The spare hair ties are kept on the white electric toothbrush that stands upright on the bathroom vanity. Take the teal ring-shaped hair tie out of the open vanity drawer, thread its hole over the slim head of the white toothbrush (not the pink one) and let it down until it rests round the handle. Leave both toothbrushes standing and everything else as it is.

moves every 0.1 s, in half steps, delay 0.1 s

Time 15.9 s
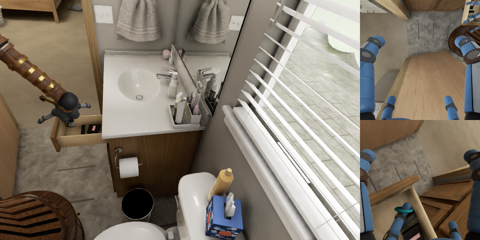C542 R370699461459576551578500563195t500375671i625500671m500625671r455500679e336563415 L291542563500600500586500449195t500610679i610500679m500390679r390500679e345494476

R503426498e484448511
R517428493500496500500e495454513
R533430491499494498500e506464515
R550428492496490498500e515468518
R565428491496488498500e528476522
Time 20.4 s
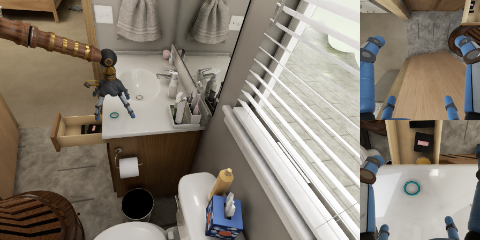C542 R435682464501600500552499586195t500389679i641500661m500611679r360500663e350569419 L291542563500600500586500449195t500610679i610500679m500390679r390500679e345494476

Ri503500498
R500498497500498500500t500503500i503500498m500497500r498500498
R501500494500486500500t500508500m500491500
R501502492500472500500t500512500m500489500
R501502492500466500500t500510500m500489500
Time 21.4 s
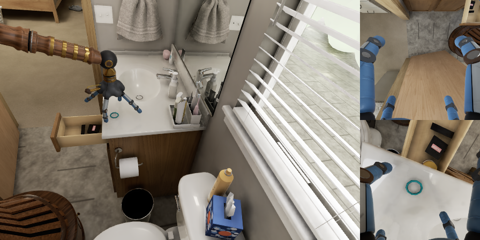C542 R435683462500600500513500599158t500408679i646500658m500587679r354500657e349574416 L291542563500600500586500449195t500610679i610500679m500390679r390500679e345494476

R501502492500468500500t500508500m500489500
R500502493500468500500t500508500m500489500e508522490
R501502492500466500500t500508500m500489500
R503504490500466500500t500508500m500488500
R501502492500468500500t500508500m500488500
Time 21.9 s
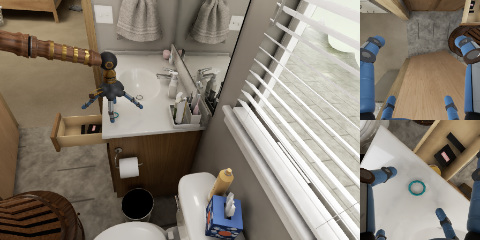C542 R436684461500600500481500598129t500421679i646500658m500570679r354500657e349579413 L291542563500600500586500449195t500610679i610500679m500390679r390500679e345494476

R501502492500468500500t500508500m500488500
R501502492500466500500t500508500m500488500
R503502493501466502500t500511500m500487500e509522489
R503502493501468502500t500512500m500487498
R501504492500468500500t500512500m500487493
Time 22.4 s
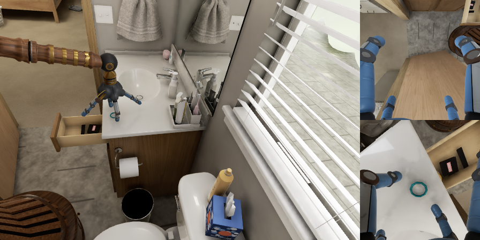C542 R436685459500600500450500587097t500435679i646500658m500552679r354500657e349583410 L291542563500600500586500449195t500610679i610500679m500390679r390500679e345494476

R500502493502466499500t500513500m500488489
R500502493500468500500t500513499m500494493
R500502493500482500500t500513494m500496494
Rt500513489
Rt500507495m500495496
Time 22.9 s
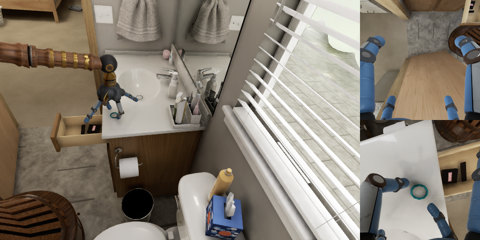C542 R436686458500600500430500572062t500456676i646500658m500537668r354500657e349587407 L291542563500600500586500449195t500610679i610500679m500390679r390500679e345494477

Rt500509499i497500503m500486493r505500505
Rt500502497i500500499m500501500r500500501
Rt500504496i499500500m500498499r501500501
Rt500498496i502500498m500508504r498500498
hold
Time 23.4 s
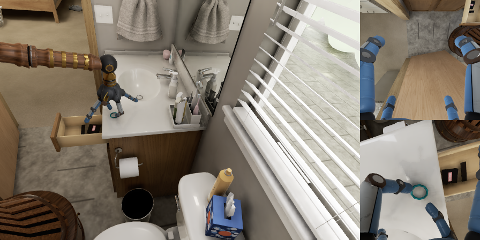C542 R436686458500600500431500572047t500465668i644500658m500532665r356500660e349587407 L291542563500600500586500449195t500610679i610500679m500390679r390500679e345494476

Rm500504502r497500497
R500500497
R500514497
R502528496r496500496
R502526496
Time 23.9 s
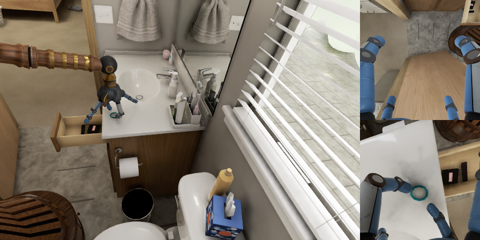C542 R436688458500600500431500572054t500463667i646500657m500536667r357500660e349588407 L291542563500600500586500449195t500610679i610500679m500390679r390500679e345494476

R502516496
R500508497
R500506497
R499504498
R499504498
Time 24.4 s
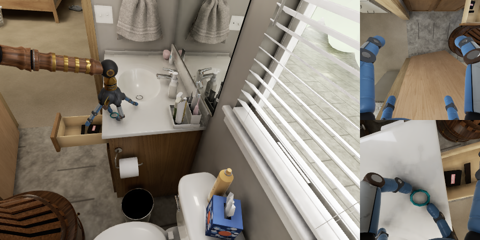C542 R437691458501600500431501572053t500463666i646500657m500536667r357500660e351589406 L291542563500600500586500449195t500610679i610500679m500390679r390500679e345494476

hold
Rt500500501
Rt500502499m500498497r497500498
R499508498t500505496m500495496
R499512498
R499510498m500496499
Rm500495500
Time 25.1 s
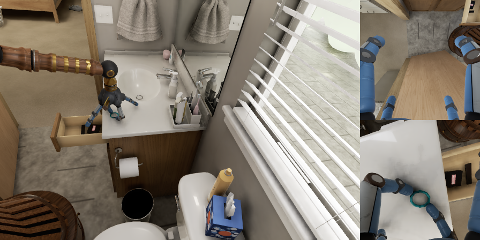C542 R437693458501600500431501572045t500468662i646500657m500532663r355500658e351589406 L291542563500600500586500449195t500610679i610500679m500390679r390500679e345494477

Rt500501501
Rt500502501
Rt500501500m500497499
R500502497i497500503m500496498r503500503
R500496497t500502499i495500504m500495498r505500504
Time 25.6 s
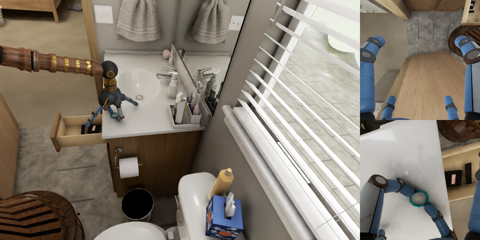C542 R437693458500600500431500572039t500469662i646500657m500528662r354500658e352589406 L291542563500600500586500449195t500610679i610500679m500390679r390500679e345494477

R500486497i494500505r506500505e504502499
R499474498t500502499
R498466497t500503498i496500503m500497499r504500503
R500466497t500504498i495500504m500496499r504500503
R500472497i494500504r505500504
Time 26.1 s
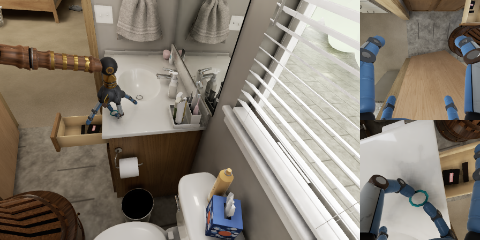C542 R436687458500600500431500572033t500471661i639500663m500524661r361500663e350588406 L291542563500600500586500449195t500610679i610500679m500390679r390500679e345494477

R500484497t500504499i494500504m500495498r506500504
R500494497t500504499i493500504m500494497r507500505
Rt500504499i493500505m500493497r508500505
Rt500503499i492500505m500496498r508500505
R500496497t500500501i492500505m500500501r508500505
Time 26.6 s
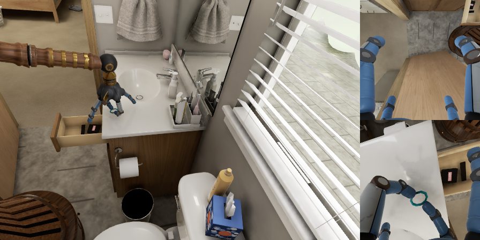C542 R436685458500600500431500572027t500474661i629500670m500521660r371500670e349587407 L291542563500600500586500449195t500610679i610500679m500390679r390500679e345494476

R503478498502496499500i496500502m500501502r504500502
R507456500500494497500i502500499r499500499
R518438502501492494500i506500497m500503500r494500496
R531430503501488492500i508500495m500504500r491500495e503492508
R549430504500486490500i508500495r491500495e518496512
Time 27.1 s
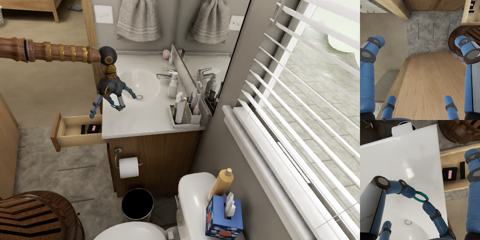C542 R439674459504600501427502569029t500474662i628500671m500523662r373500671e347584408 L291542563500600500586500449195t500610679i610500679m500390679r390500679e345494476

R563432507500488490500i508500495r492500495e532492521
R576438508500488490500i507500495r494500496
R579444508500488490500i505500496r495500496
R582444509503488490500t500499500i504500496m500501500r496500497
R582444509503486490500r496500497
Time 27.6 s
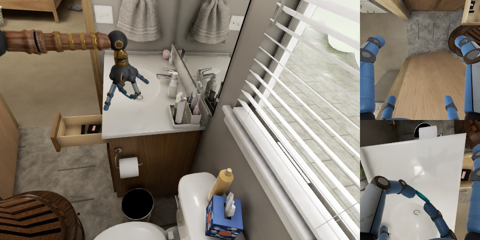C542 R459657462513599502420509559032t500474662i638500664m500526662r361500664e355582413 L291542564500600500586500449195t500610679i610500679m500390679r390500679e345494476

R582446509502486489500t500499501i507500494m500501501r493500494
R581446507504488488500m500501501e556492517
R581446507504488488500e556490517
R583446507502488489500e560486519
R583446507502488489500
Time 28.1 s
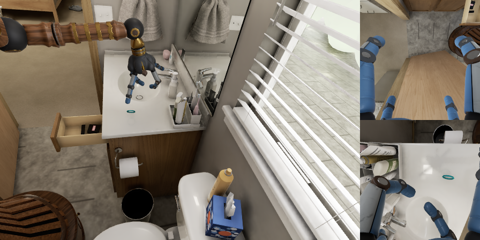C542 R482642465521597506414516548034t500473663i645500658m500527663r354500658e369578419 L291542563500600500586500449195t500610679i610500679m500390679r390500679e345494477

R582446509503488490500
R582448509503486490500
R585452509504486488500
R587460510504488488500
R591468512504488488500
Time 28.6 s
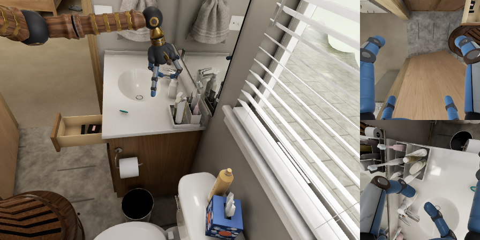C542 R505628469529595511410523537034t500473663i646500658m500527663r354500658e385572424 L291542563500600500586500449195t500610679i610500679m500390679r390500679e345494477

R594482515505488489500
R593494518503488490500
R585502516504488488500
R571506514504488488500
R553504509503488490500
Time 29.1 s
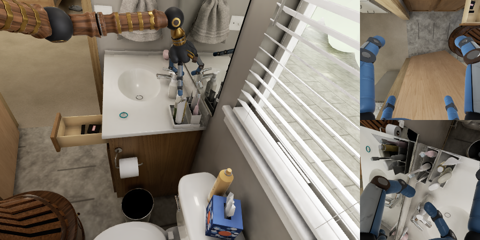C542 R530625474536592516409531527034t500473663i646500658m500527663r354500658e406567425 L291542563500600500586500449195t500610679i610500679m500390679r390500679e345494477

R536502506504492492500
R520502503504496495500
hold
hold
hold
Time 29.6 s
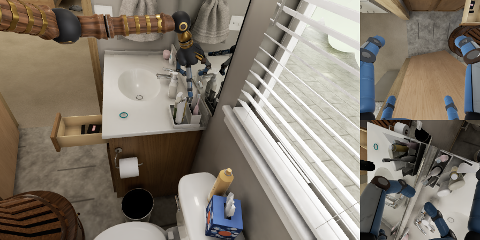C542 R538626475539590519409535523034t500473663i646500658m500527663r354500658e413567423 L291542563500600500586500449195t500610679i610500679m500390679r390500679e345494477

hold
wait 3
R498498497
hold
hold
hold
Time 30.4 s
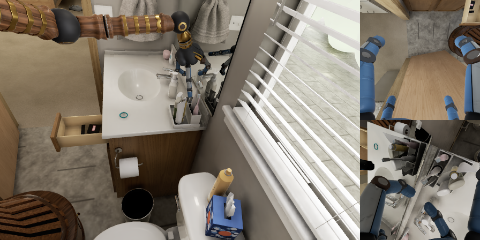C542 R537626476539590519409535523034t500473663i646500658m500527663r354500658e412567423 L291542563500600500586500449195t500610679i610500679m500390679r390500679e345494477

R479496491500500503500t500495500m500505500e493508497
R452494485499500506500t500491503m500510504
R430492481496500508500t500491504
R416492478494500509500
R407500480495500511500
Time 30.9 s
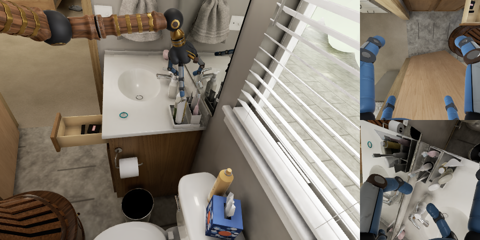C542 R526625472536592518408532522052t500464666i646500658m500536666r354500658e404569424 L291542563500600500586500449195t500610679i610500679m500390679r390500679e345494477

R403512480494500512500
R403530480492500513500
R405544483492500513500
R412556486494500512500t500501499e454528483
R416560488494500512500t500501500e459530480
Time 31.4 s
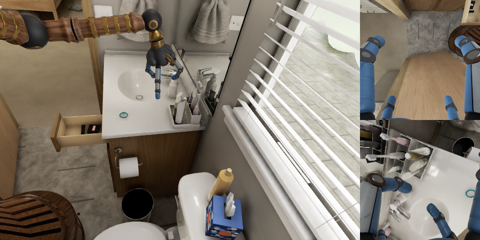C542 R499632468527595513405524521054t500463667i646500658m500537667r354500658e385575423 L291542563500600500586500449195t500610679i610500679m500390679r390500679e345494477

R416564488493500515500e463526482
R417564490495500513500
R417564490494500512500
R417564490494500512500
R420564490494500512500
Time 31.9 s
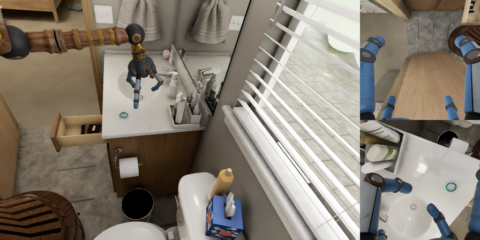C542 R476650465517598508403515520053t500464667i646500658m500537667r354500658e371583416 L291542563500600500586500449195t500610679i610500679m500390679r390500679e345494477

R420564490495500513500
R421566489495500513500
R429568489494500512500e482522478
R445568492495500511500
R464568494495498511500
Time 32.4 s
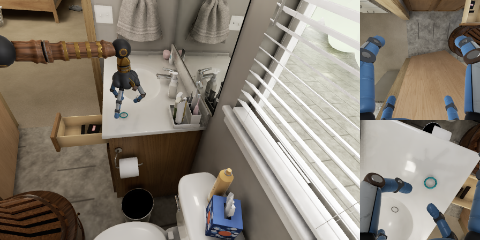C542 R454669463506600502402506520053t500464667i646500658m500537667r354500658e360589410 L291542563500600500586500449195t500610679i610500679m500390679r390500679e345494477

R482558495497500510500
R496542498497500507500
R500522497
R500506497501500502500
hold
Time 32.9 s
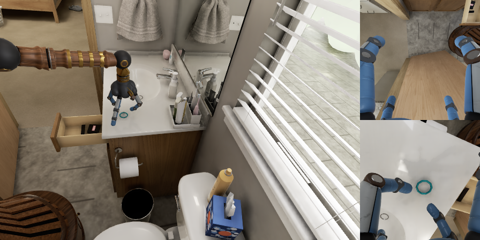C542 R451681463500600500402500519053t500464667i646500658m500537667r354500658e363591409 L291542564500600500586500449195t500610679i610500679m500390679r390500679e345494476

hold
R496508491
R492518486
R491522484
R491518487
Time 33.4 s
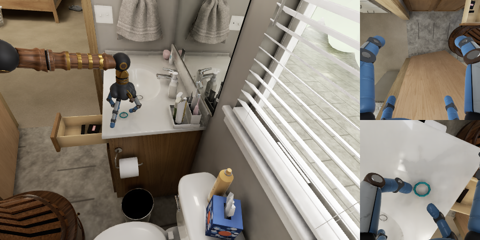C542 R450684461500600500402500520053t500464667i646500658m500537667r354500658e362592408 L291542563500600500586500449195t500610679i610500679m500390679r390500679e345494477

R493510490
R498502494
hold
hold
hold
R500516497
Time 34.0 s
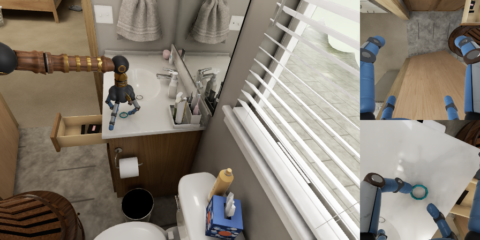C542 R449686460500600500402500519053t500464667i646500658m500537667r354500658e361594406 L291542563500600500586500449195t500610679i610500679m500390679r390500679e345494477

R502532496
R502528496
R500514497
R499508498
R498506497t500499500
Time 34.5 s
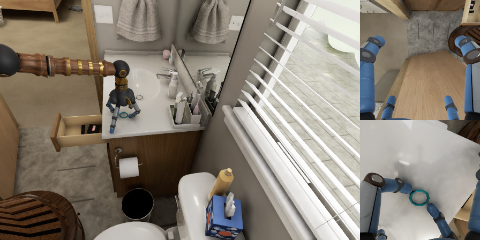C542 R449691460500600500402500520053t500464666i646500658m500537667r354500658e363595406 L291542563500600500586500449195t500610679i610500679m500390679r390500679e345494477

R498506497t500499501
Rt500499501
R500506497
Rt500499502
Rt500501499m500497497
R499508496t500505497m500495497
R498512497m500495497
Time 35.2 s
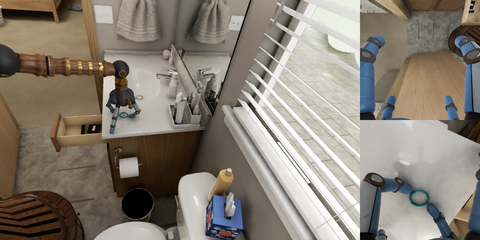C542 R449692460500600500402500520052t500464666i646500658m500536666r354500658e363595405 L291542563500600500586500449195t500610679i610500679m500390679r390500679e345494477

Rm500496499
Rm500495500
hold
Rt500501501
Rt500501500i499500501m500496498r501500500
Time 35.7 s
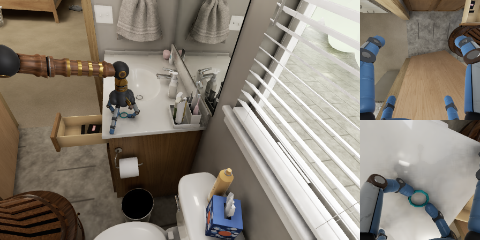C542 R449693460500600500402500519041t500469662i646500658m500529662r354500658e363595405 L291542563500600500586500449195t500610679i610500679m500390679r390500679e345494477

Ri497500503r502500502
R499496496t500503498i495500504m500495498r503500502e509504499
R499486496i495500505r501500501
R500474497i495500504
R499464498t500503499i496500503m500496499r504500503
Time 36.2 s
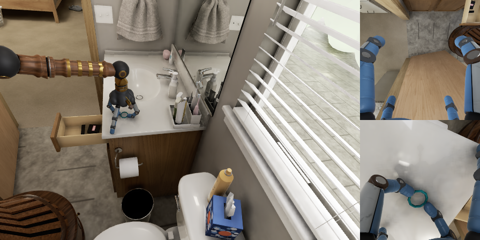C542 R449692460500600500402500519036t500470662i641500661m500526661r358500661e363596405 L291542564500600500586500449195t500610679i610500679m500390679r390500679e345494477

R500466497t500503499m500495498r503500502
R500472497t500503499i495500503m500494497r502500502
R500484497t500504499i494500504m500494497r506500504
Rt500505498i492500505m500494497r508500506
Ri492500505m500495498r508500506
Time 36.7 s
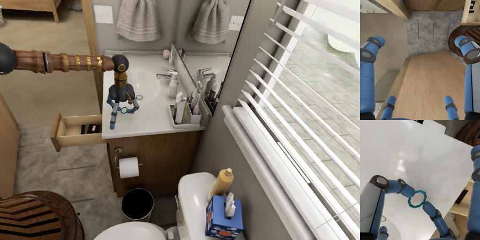C542 R449684460500600500402500519029t500473661i634500666m500522660r361500664e361593406 L291542563500600500586500449195t500610679i610500679m500390679r390500679e345494477

Rt500503499i492500505m500498500r508500505
R500494497t500501500i493500504m500500501
R503476498502500499500t500500501i497500502m500501501r502500501
R507456500502500496500i503500499m500500501r500500499
R517438500503500493500i507500496r496500497e496490508
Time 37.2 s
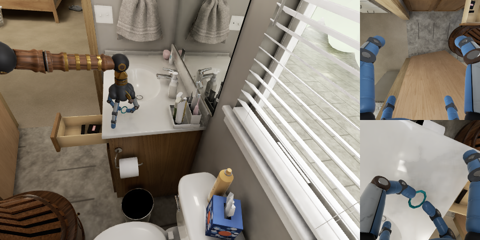C542 R449682460500600501402500519027t500475662i624500673m500521661r373500671e360593407 L291542563500600500586500449195t500610679i610500679m500390679r390500679e345494477

R530428501503500490500i509500495m500504500r494500496
R547424504503500490500t500499501i516500489m500506501r485500490
R562426505504500492500t500498501i515500489r487500490
R572432505506500491500r489500491
R576438508505500489500t500499500i505500495r494500495
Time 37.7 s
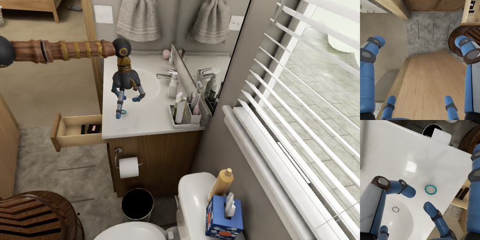C542 R459663461508600504402507520033t500474663i641500662m500526662r360500663e361588411 L291542563500600500586500449195t500610679i610500679m500390679r390500679e345494477

R576438508505500489500e549482524
R575438506505500489500e549482522
R577438505505500489500i501500499e551478523
R578438506505500489500e553476524
R576438508508500490500
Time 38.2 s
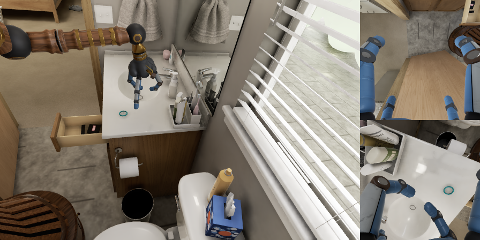C542 R481646464517598508403515520035t500473663i646500657m500527663r354500657e373582417 L291542563500600500586500449195t500610679i610500679m500390679r390500679e345494477

R575440506508500490500
R578440506505500489500
R582446506505500489500
R586454511506500488500
R590464513506500488500
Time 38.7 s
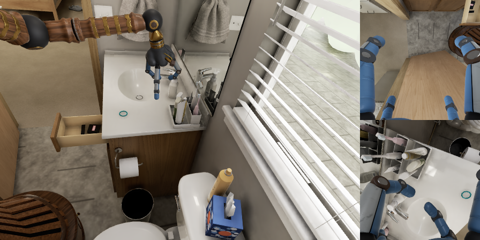C542 R503630467526596512405523521035t500473663i646500657m500527663r354500657e387574423 L291542563500600500586500449195t500610679i610500679m500390679r390500679e345494477

R591478514506500488500
R592492516506500488500
R582502516508500490500
R571506514508500490500
R553506509506500491500
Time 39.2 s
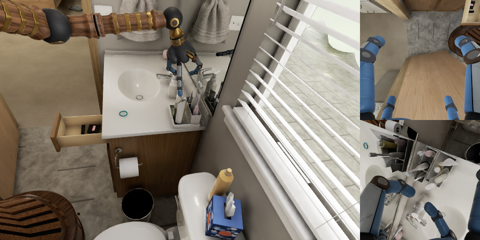C542 R528625473534592517407531522035t500473663i646500657m500527663r354500657e406568424 L291542563500600500586500449195t500610679i610500679m500390679r390500679e345494477

R536504506504500492500
R517502503
hold
hold
hold
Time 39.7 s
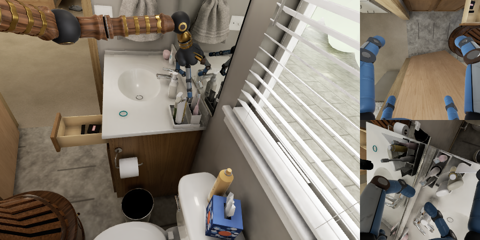C542 R537626475539590519409534523035t500473663i646500657m500527663r354500657e412568423 L291542563500600500586500449195t500610679i610500679m500390679r390500679e345494477

hold
R479496491t500494500m500506500e492510499
R454494486498500504500t500491504m500510504e471514501
R433490481496500508500
R422490479495500511500
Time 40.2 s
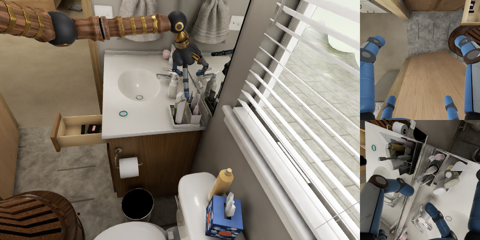C542 R532626473538591519409534522044t500468664i646500657m500532663r354500657e407570423 L291542563500600500586500449195t500610679i610500679m500390679r390500679e345494477

R410498480495500511500
R405510479495500511500
R406526481494500512500
R411540484494500512500
R414550489494500512500e454526483
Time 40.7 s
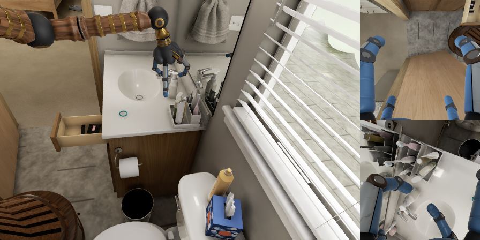C542 R508627468530594515406527521053t500464667i646500657m500537666r354500657e388574423 L291542563500600500586500449195t500610679i610500679m500390679r390500679e345494477

R417556490494500512500e459528480
R420560490494500512500
R423562491494500512500
R421562492494500512500
R421562492495500511500
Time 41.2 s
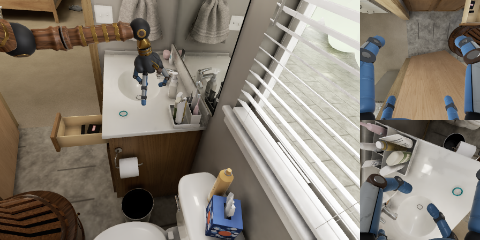C542 R485643466521597511404519520053t500464667i646500657m500537666r354500657e374582418 L291542563500600500586500449195t500610679i610500679m500390679r390500679e345494477

R423560491495500511500
R423560491494500512500
R423562491494500512500e472520478
R424562492495500511500e474522477
R429566493495500511500
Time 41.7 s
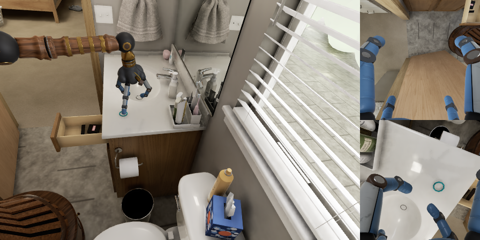C542 R462661464512599505403511520053t500464667i646500657m500537666r354500657e362588411 L291542563500600500586500449195t500610679i610500679m500390679r390500679e345494477

R438570492495500511500
R458568493495500511500
R479562495495500511500
R493550497497500510500
R500536497499500506500
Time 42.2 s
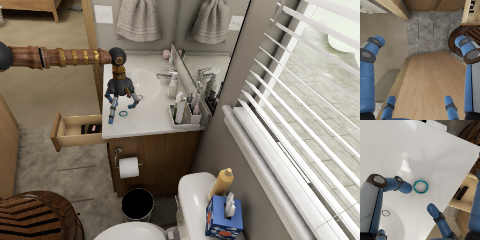C542 R448679463503600501402503519053t500464667i646500657m500537666r354500657e359592407 L291542563500600500586500449195t500610679i610500679m500390679r390500679e345494477

R500516497
hold
hold
R500498497
hold
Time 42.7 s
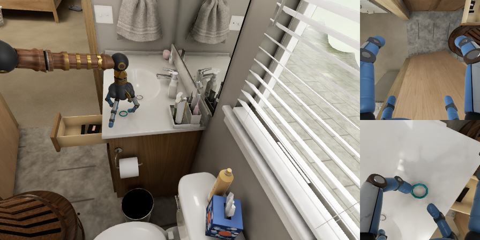C542 R448684463500600500402500519053t500464667i646500657m500537666r354500657e361592407 L291542563500600500586500449195t500610679i610500679m500390679r390500679e345494477

hold
hold
R503498498
hold
hold
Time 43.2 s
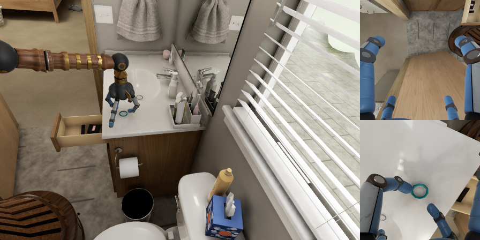C542 R448685463500600500402500519053t500464667i646500657m500537666r354500657e362592407 L291542563500600500586500449195t500610679i610500679m500390679r390500679e345494477

hold
R499522496
R499542496e521516492
R499534496
R499514498
